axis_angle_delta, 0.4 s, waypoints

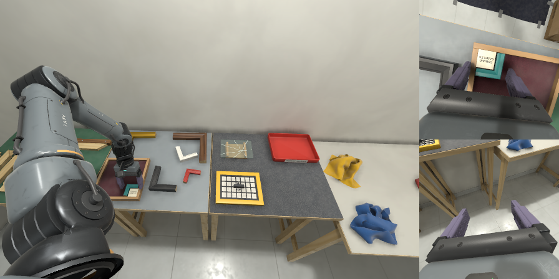R 382 -226 40, 68 52 -52, 67 -73 14, 94. L 47 591 43, -17 -33 -93, -89 46 0, 79. Base. Head 63 49. Camera 196 70 824, 30 59 -75, 89 -45 0

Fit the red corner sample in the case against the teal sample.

right position: 0.0 0.0 0.0
left position: 0.0 0.0 0.8; rotation: -0.96 -0.08 0.27 0.4; gripper: 9.1
base: 0.0 0.0 0.0
head: -0.1 0.0
